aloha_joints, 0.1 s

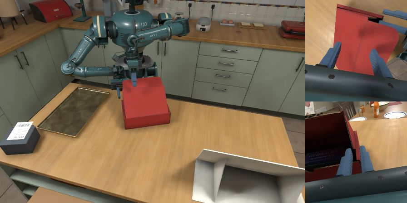R joints 48 41 -89 127 -30 -85 90, 473 -119 106, 98 1 -19, 2 -100 2, 17. L joints 108 4 -99 78 95 -82 -16, 512 -47 218, 26 -1 -97, -97 -2 -26, 62. Torso joints 419. Base. Camera 1371 -96 778, -77 13 -63, 17 99 0
[1.886, 0.078, -1.721, 1.359, 1.660, -1.432, -0.278, 0.57, 0.844, 0.723, -1.552, 2.215, -0.520, -1.484, 1.570, 0.16, 0.419, 0.000, 0.000, 0.000]

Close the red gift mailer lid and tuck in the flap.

[1.921, 0.076, -1.684, 1.336, 1.687, -1.482, -0.299, 0.57, 0.822, 0.694, -1.572, 2.192, -0.622, -1.500, 1.592, 0.22, 0.420, 0.000, 0.000, 0.000]
